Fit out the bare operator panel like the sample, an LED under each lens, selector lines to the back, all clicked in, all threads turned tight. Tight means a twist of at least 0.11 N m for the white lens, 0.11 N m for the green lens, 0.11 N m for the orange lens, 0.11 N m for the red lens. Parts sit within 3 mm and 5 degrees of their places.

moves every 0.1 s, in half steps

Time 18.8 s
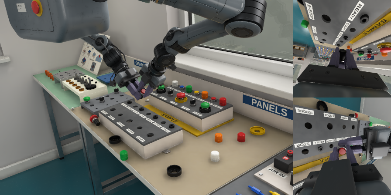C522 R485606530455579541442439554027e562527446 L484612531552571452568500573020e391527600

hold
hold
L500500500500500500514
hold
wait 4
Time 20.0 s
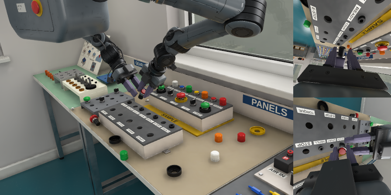C522 R486607529457581540441441555027e562526446 L481607534551571453568500574034e387523602

R538514467478504480500 L456482561510496516500e466456511
R542522463475504477500 L454508577514494523500e479460509
R540528464474504475500 L454530585518494527500
R539532466474504475500 L454542588521494530500
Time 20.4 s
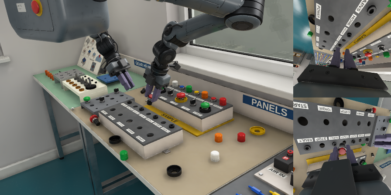C522 R493610522470591528435459564027e563523452 L472607548543581460565503576016e381514604

R538536467472504474500 L456550587521492530500
R535540470474504473500 L458554584522492529500
R529542472475504474500 L461558581522492529500e530498505
R525544477477504475500 L463562577523490527500e538504502
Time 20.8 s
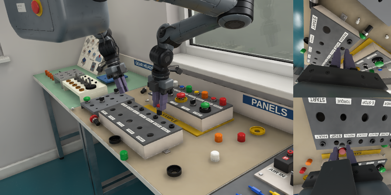C522 R502620515491599508432488573027e560524464 L461620569523595478559504581014e385513605

R516532485482502481500 L464566573522490526500e541512500
R507514493 L465570567522492526500
L472566555519492523500
R501500499 L481556538517494517500
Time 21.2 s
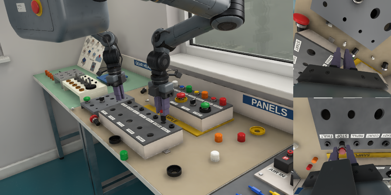C522 R504624513500600500432500574027e556525470 L454632582507599493553502585014e395517604

L487538524511496512500
L494516511506498506500
hold
hold
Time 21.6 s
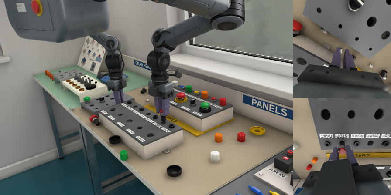C522 R504624513500600500432500574027e556526470 L452639587500600500551500586014e398520603

hold
hold
R499506499
R497512497
R497516497
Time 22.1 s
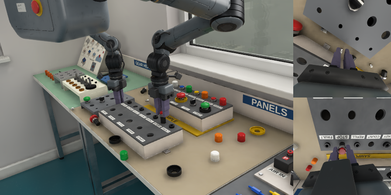C522 R504625512500600500432500574027e556526470 L452639587500600500551500586014e398520603

R500518500
R501518501
R500520500
R500522500
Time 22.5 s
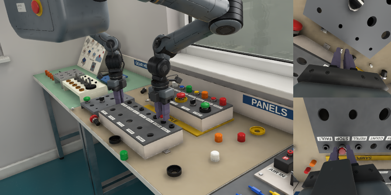C522 R504629512500600500432500574027e555528469 L452639587500600500551500586014e398520603

R500522500
R500520500e494506506
R500520500
R500522500
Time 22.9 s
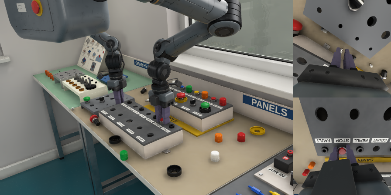C522 R504633512500600500432500573027e554530470 L452639587500600500551500586014e398520603

R500528500
R500530500
hold
hold
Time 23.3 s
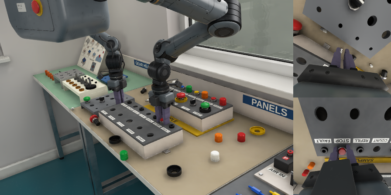C522 R504634513500600500432500573027e554530470 L453639586500600500551500586014e398520603

R499512499
R499500499
R500496500
hold
hold
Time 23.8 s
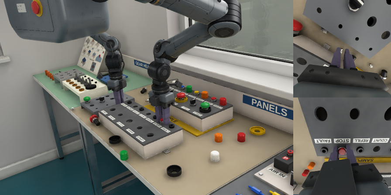C522 R504634513500600500432500573027e554530470 L452639587500600500551500586014e398520603

hold
hold
R500494500
R499492499
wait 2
R499494499500502500511
R499496499
R499496499500500500500
